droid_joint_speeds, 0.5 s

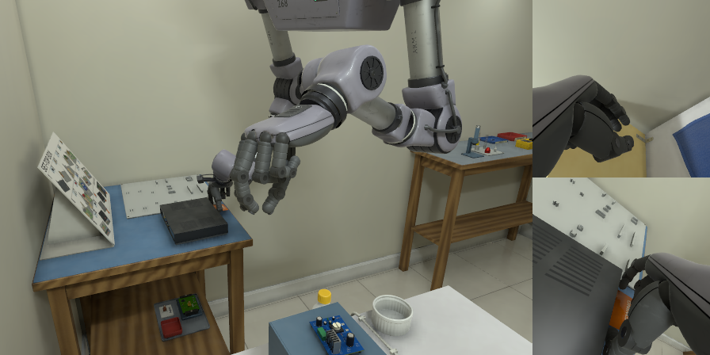R joints -30 2 73 -38 -64 134, 91 -396 11, 0 -2 -100, -34 -94 2, 37, tips 15 10 115, 24 82 116, 5 43 73, -11 40 65, -27 38 59. L joints -15 10 132 0 -60 0, 437 314 372, 35 14 -93, -94 10 -33, 14, tips 15 -32 124, 22 -62 125, 5 -61 126, -11 -40 66, -27 -37 60. Torso joints 719. Base. Camera 702 666 566, -58 -74 -34, -79 62 1

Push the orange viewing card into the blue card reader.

[-0.19, -0.10, 0.09, -0.22, 0.15, 0.24, 0.61, 0.000, 0.000, 0.000, 0.000, 0.000, 0.000, 0.000, 0.000, 0.000, 0.000, 0.000, 0.000, 0.000, 0.000, 0.000, 0.00, 0.00, 0.00, 0.00, 0.00, 0.00, 0.85, 0.000, 0.000, 0.000, 0.000, 0.000, 0.000, 0.000, 0.000, 0.000, 0.000, 0.000, 0.000, 0.000, 0.000, 0.000, 0.000, 0.000, 0.000, 0.000]
